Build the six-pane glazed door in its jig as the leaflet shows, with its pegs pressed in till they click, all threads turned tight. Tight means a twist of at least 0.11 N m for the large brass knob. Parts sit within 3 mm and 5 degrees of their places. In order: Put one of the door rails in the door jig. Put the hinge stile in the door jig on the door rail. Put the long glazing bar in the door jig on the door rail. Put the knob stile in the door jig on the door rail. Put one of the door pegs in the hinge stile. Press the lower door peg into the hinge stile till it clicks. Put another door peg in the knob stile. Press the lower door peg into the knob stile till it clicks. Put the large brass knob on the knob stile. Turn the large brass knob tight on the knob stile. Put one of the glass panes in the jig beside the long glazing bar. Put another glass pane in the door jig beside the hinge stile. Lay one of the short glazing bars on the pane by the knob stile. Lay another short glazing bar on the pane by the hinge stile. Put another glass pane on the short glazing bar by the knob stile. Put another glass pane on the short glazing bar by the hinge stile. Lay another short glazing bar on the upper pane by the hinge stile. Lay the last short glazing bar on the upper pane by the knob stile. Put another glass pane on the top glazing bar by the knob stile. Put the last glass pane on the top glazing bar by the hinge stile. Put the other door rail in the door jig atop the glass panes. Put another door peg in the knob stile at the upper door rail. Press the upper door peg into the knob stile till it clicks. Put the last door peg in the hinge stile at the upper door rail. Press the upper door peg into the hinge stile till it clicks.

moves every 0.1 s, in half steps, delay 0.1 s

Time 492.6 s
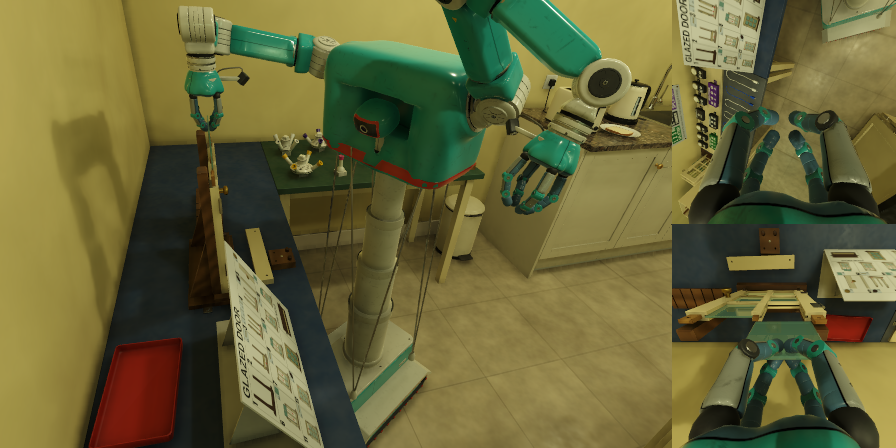C533 R434585477500600500453500412005t500490623i509500623m500509623r491500623e423548546 L588583398468594489515516597019t500516623i517500623m500484623r483500623e554498442

R500526503m501491495
R501520501m501491495
R501510501m501491495
Rm501491495
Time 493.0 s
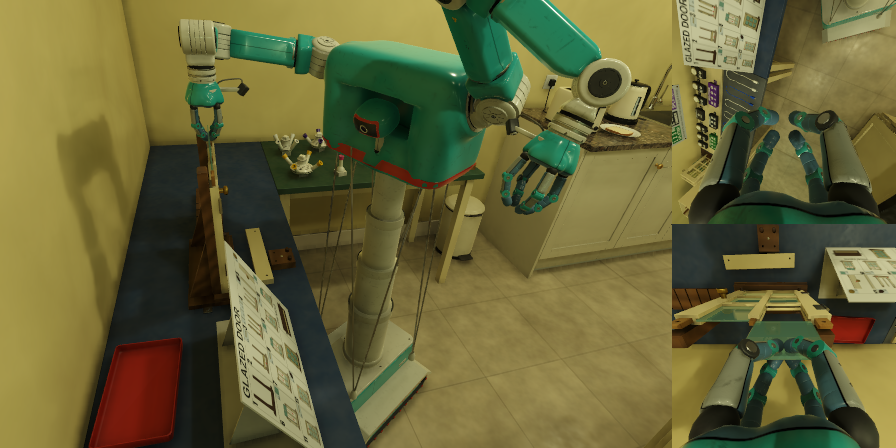C533 R433591477500600499453499412005t500490623i509500623m500509623r491500623e422551547 L588583398468594489515516597019t500516623i517500623m500484623r483500623e554498442

Rm501491495
Rm501491495
Rm501491496
Rm501491496
Rm501491496
Rm501491495
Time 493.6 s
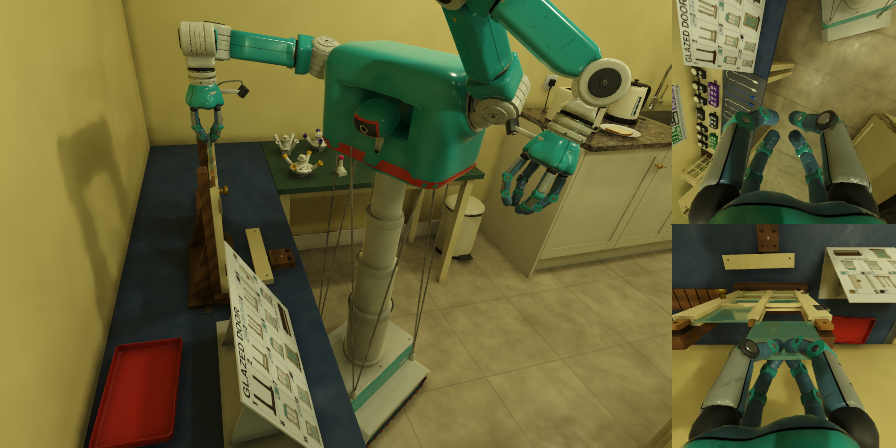C533 R433592477500600499453499412005t500490623i509500623m500509624r491500623e422551548 L588583398468594489515516597019t500516623i517500623m500484623r483500623e554498442

Rm501491495
R501500501m501491495
R501502501m501491495
R501506501m501491495
R501506501m501491495
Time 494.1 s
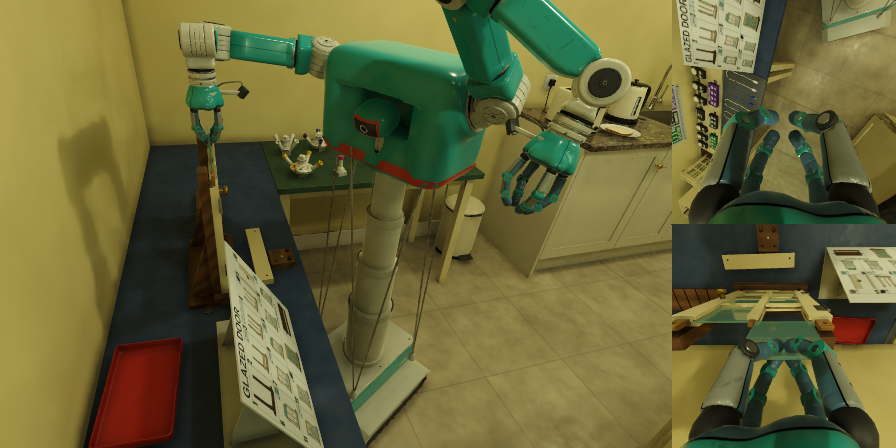C533 R433593477500600499453499412005t500490623i509500623m500509623r491500623e422552548 L588583398468594489515516597019t500516623i517500623m500484623r483500623e554498442

Rm501491495
Rt500505498m501491495
Rm501491495
Rm501491495
R501500501m501491495
R501510501m501491495
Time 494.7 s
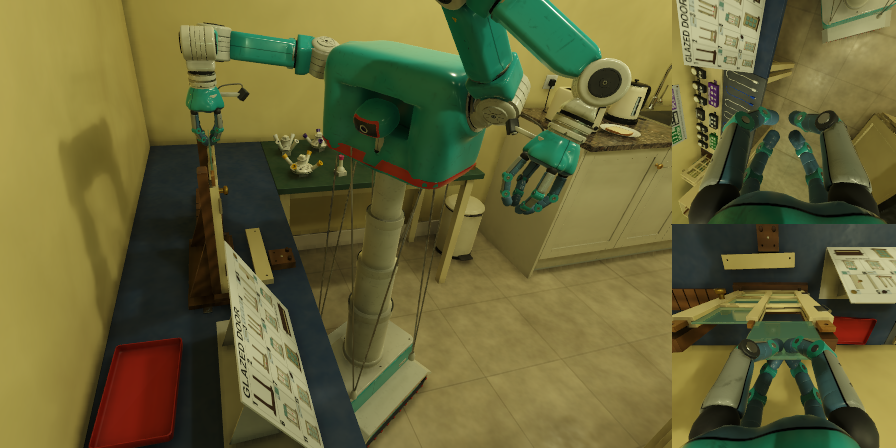C533 R433594477500600499453499412005t500490623i509500623m500509623r491500623e422552548 L588583398468594489515516597019t500516623i517500623m500484623r483500623e554498442

R503526500m501491495
R503544500m501491495
R501560501m501491495
R500562503m501491495
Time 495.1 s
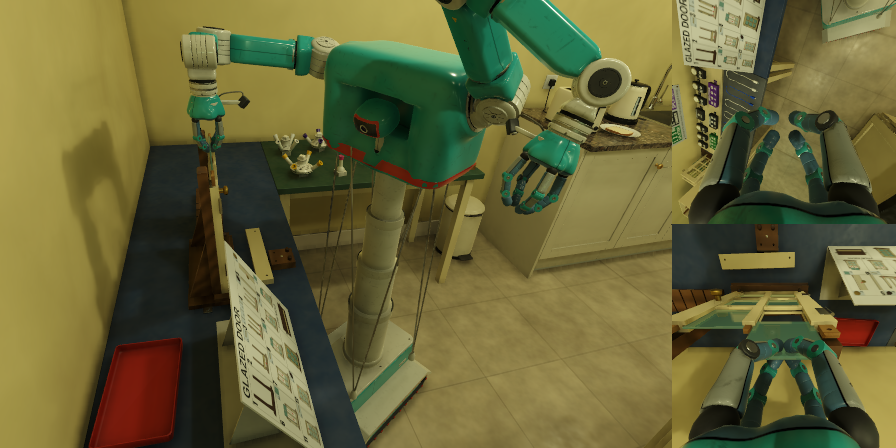C533 R433600477500600499453499412005t500490623i509500623m500509623r491500623e422555548 L588583398468594489515516597019t500516623i517500623m500484623r483500623e554498442

R501558501m501491495
R503542500m501491496
R503530503m501491496
R501520501m501491496
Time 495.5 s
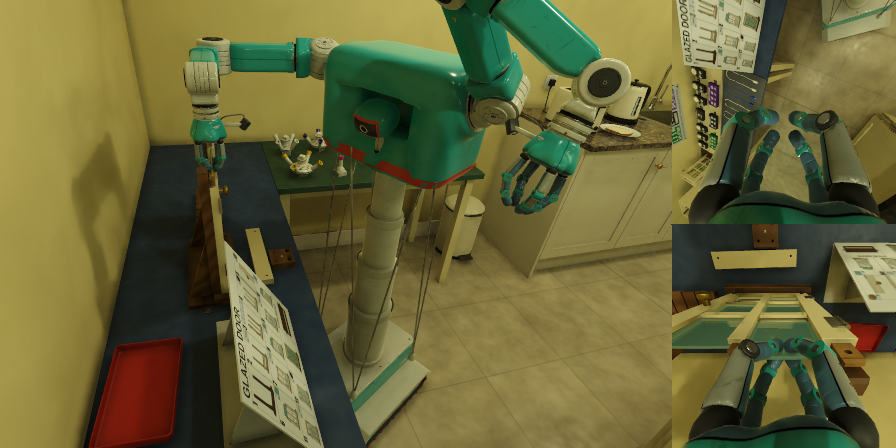C533 R433613476500600499453499412005t500490623i509500623m500509624r491500623e422563548 L588583398468594489515516597019t500516623i517500623m500484623r483500623e554498442

R501514501m502491495
R501506501m502491495
Rm502491495
Rm502491495
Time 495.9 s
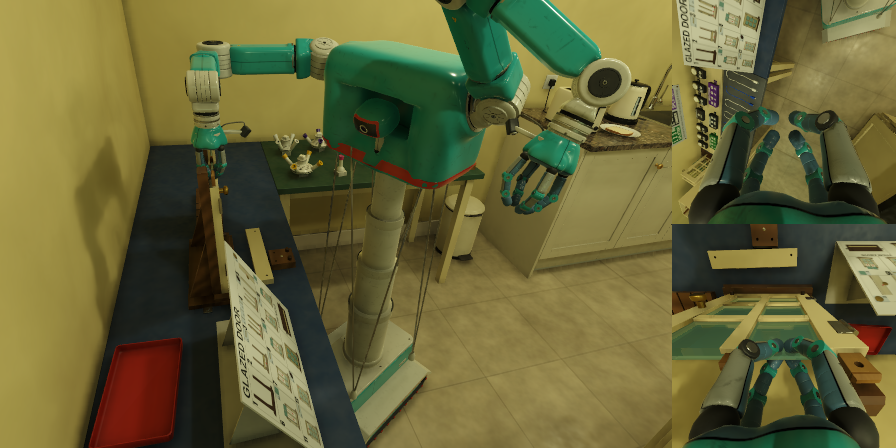C533 R433616477500600499453499412005t500490623i509500623m500509623r491500623e422564548 L588583398468594489515516597019t500516623i517500623m500484623r483500623e554498442

Rm502491495
Rt500504498i493500497m501493497r506500497
Rt500501499i498500499m500498499r502500499
Rt500499500i501500500m500501500r499500500
Rt500498500i502500500m500502500r498500500
Rt500497500i503500500m500503500r497500500
Rt500496500i504500500m500504500r496500500
Rt500494500i506500500m500507499r493500500
R501498501t500496500r495500500
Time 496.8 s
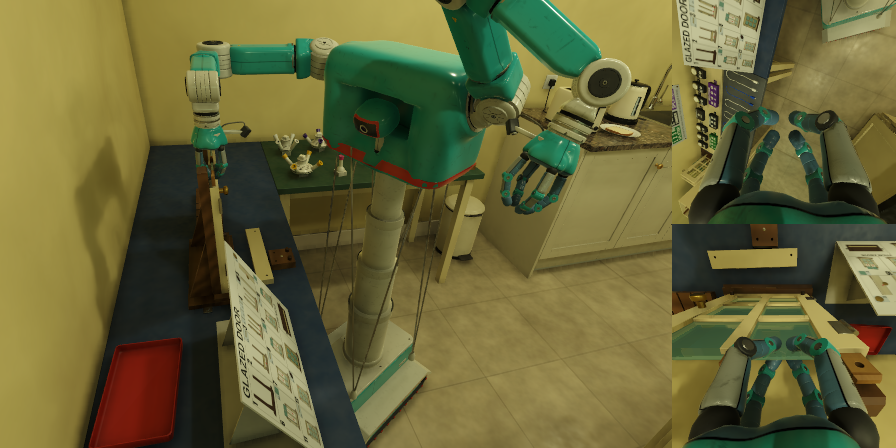C533 R433616477500600499453499412015t500485623i514500623m500513623r486500623e422564548 L588583398468594489515516597019t500516623i517500623m500484623r483500623e554498442

Rt500498500i503500500m500504500r497500500
Rm500501500
R501496501
R501486501
R501472501
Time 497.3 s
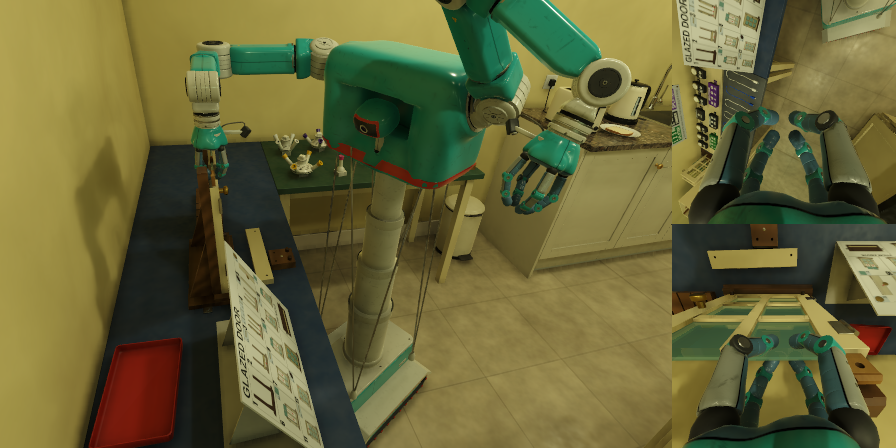C533 R433616477500600499453499412021t500483623i517500623m500517623r483500623e422564548 L588583398468594489515516597019t500516623i517500623m500484623r483500623e554498442

R506462503e499476501
R511458506
R522456509
R532458511
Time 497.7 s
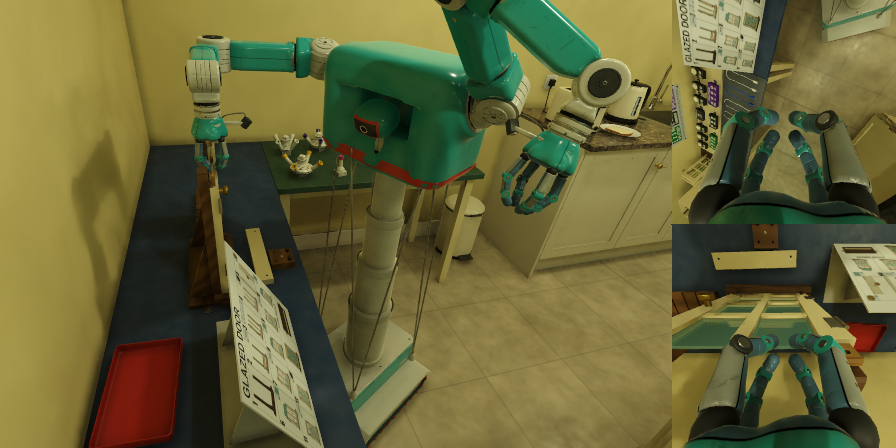C533 R435608477500600499453499412021t500483623i517500623m500517623r483500623e422559549 L588583398468594489515516598019t500516623i517500623m500484623r483500623e554499442

R531466509
R521478508
R511486503499500499500
hold
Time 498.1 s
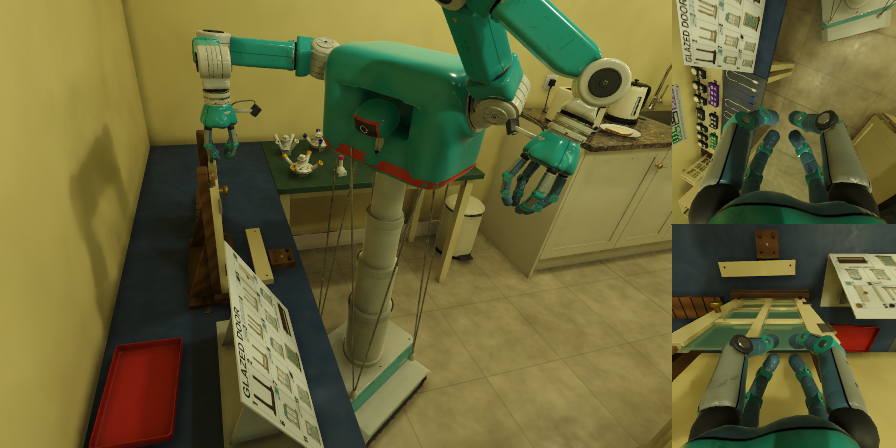C533 R440603479500600499453499412020t500483623i517500623m500517623r483500623e422557549 L588583398468594489515516597019t500516623i517500623m500484623r483500623e554499442

hold
R501498501
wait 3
L504498502
L507500502501498499500
L510502502503494497500
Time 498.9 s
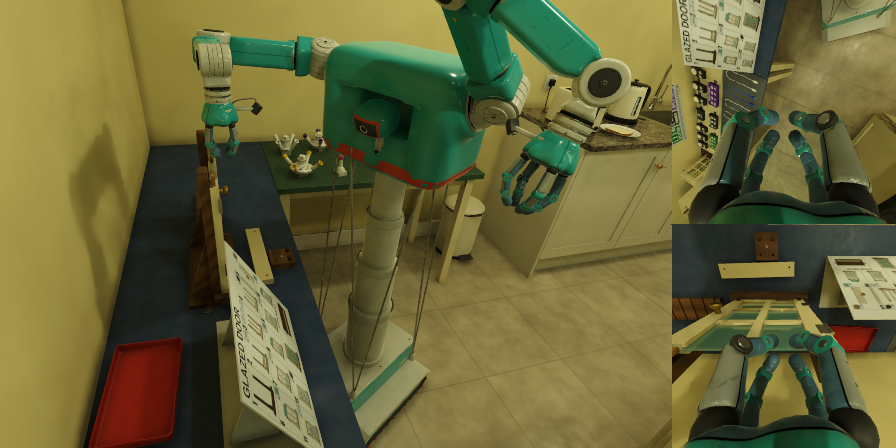C533 R440602479501600498453499412020t500483623i517500623m500517623r483500623e422556549 L589583398468594489515516598019t500516623i517500623m500484623r483500623e554499442

L514502503504492499500e492512486
L515502505506490497500e489516483
L518504505506490497500e491518481
L524506505506488494500e491522479
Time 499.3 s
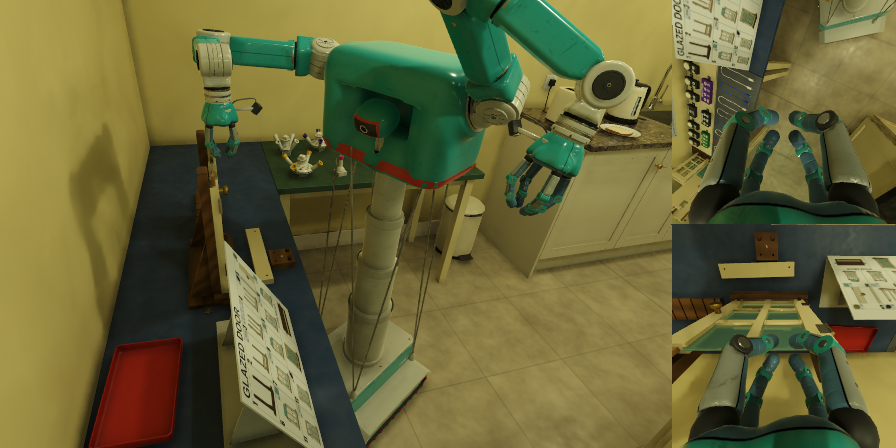C533 R440602479501600498453499412020t500483623i517500623m500517623r483500623e422556549 L591583398470595491510513599019t500516623i517500623m500484623r483500623e553501440

L528506506507486493500e488526476
L530506508510482493500e488530473
L531506509510480493500e488534470
L534506509509480492500e487538469
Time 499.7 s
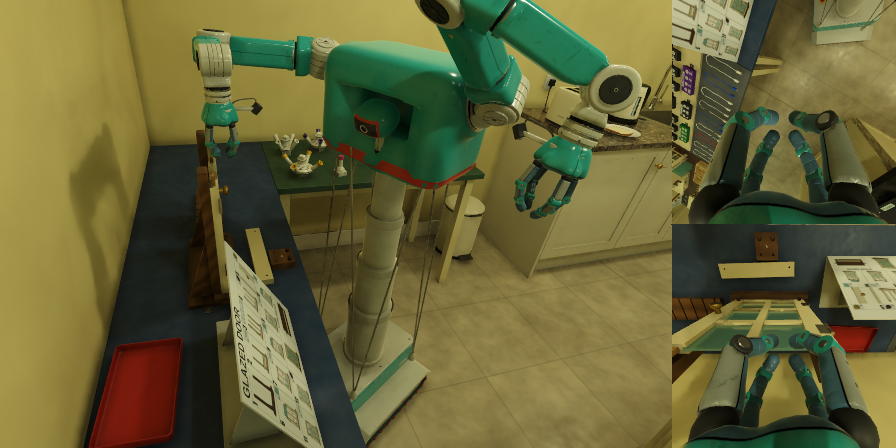C533 R440602479501600498453499412020t500483623i517500623m500517623r483500623e422556549 L597585399475597493500507600019t500516623i517500623m500484623r483500623e551506435

L536506512509478489500e485542467
L538504514510476488500e487548466
L541502514510474488500e490552463
L541502514510474488500e491558462
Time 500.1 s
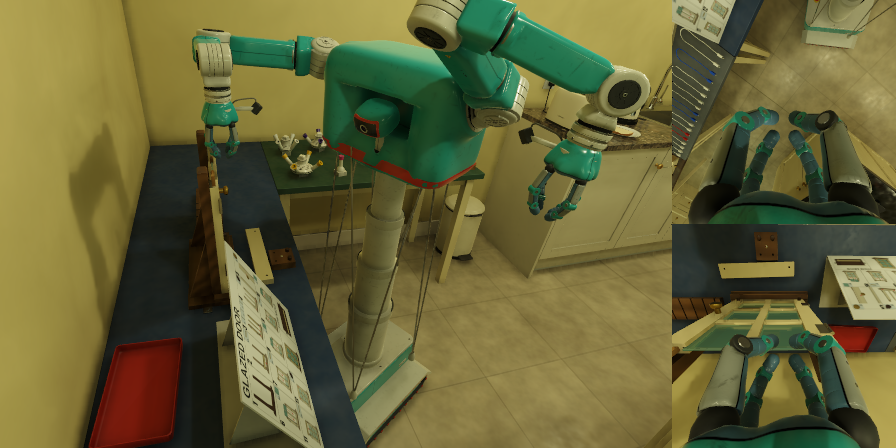C533 R440602479501600498453499412020t500483623i517500623m500517623r483500623e422556549 L605587402485599497481500598019t500516623i517500623m500484623r483500623e547518426

L541500517512472486500e491562462
L539498518510472485500e492566463
L539496518510470482500e495572463
L538494519509468480500e497578465
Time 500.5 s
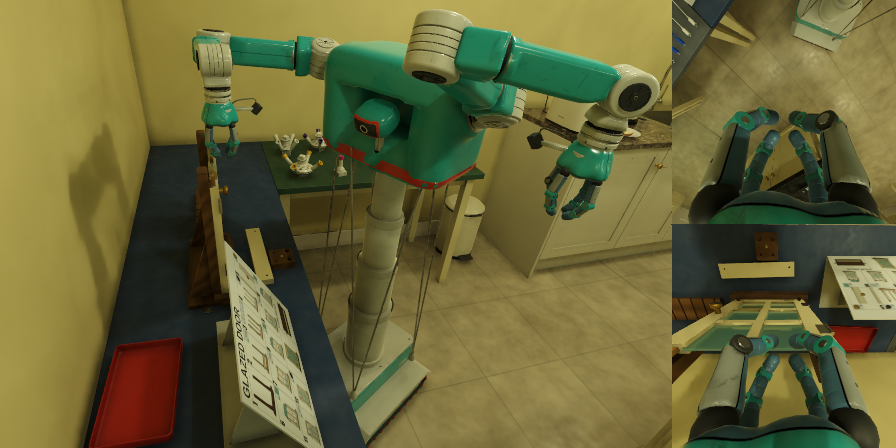C533 R440602479501600498453499412020t500483623i517500623m500517623r483500623e422556549 L614587406495600503460495592019t500516623i517500623m500484623r483500623e546532417

L536490518508468479500e499582467
L535488519508468479500e505586468
L531486518508468476500e509590472
L529484516505468473500e511594476
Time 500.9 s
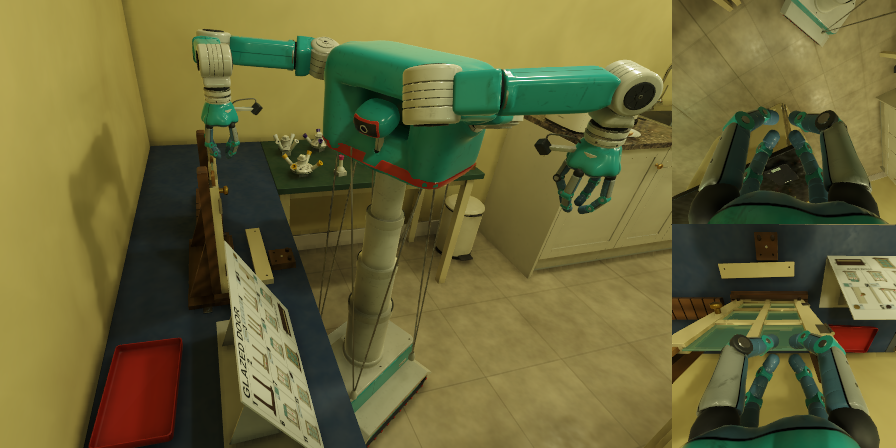C533 R440602479501600498453499412020t500483623i517500623m500517623r483500623e422556549 L621586409508599509442497581019t500516623i517500623m500484623r483500623e546545412

L527482511499468470500e517594481
L524476505495464466500e523600484
L521466493488462459500e524600491
L518456475476464451500e530596497
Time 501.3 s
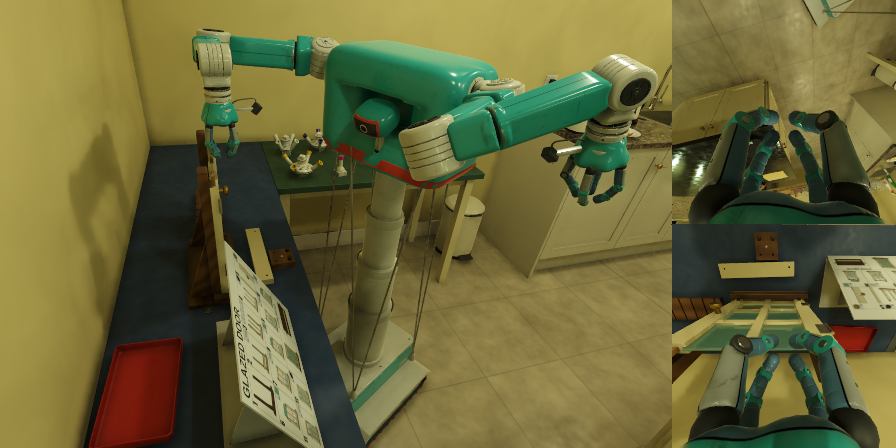C533 R440602479501600498453499412020t500483623i517500623m500517623r483500623e422556549 L627582411527595514424512564019t500516623i517500623m500484623r483500623e550566408

L508444459463470447500e528590504
L494438448452476446500e525580509
L479434440445482450500e522570512
L462432434439490453500e522566515
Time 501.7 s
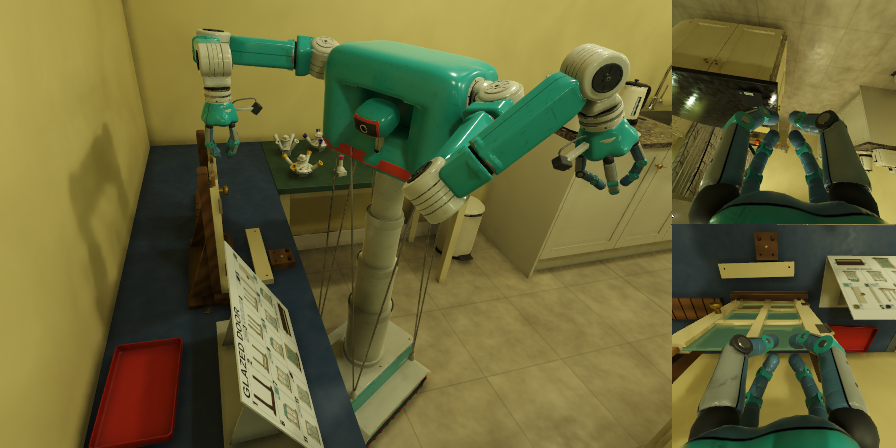C533 R440602479501600498453499412020t500483623i517500623m500517623r483500623e422556549 L630570402559581501424555536019t500516623i517500623m500484623r483500623e555585408

L444436432435498457500e521564519
L424446434436506464500e521564522
L405460435439516470500e523562525
L386480435440528477500e526566530
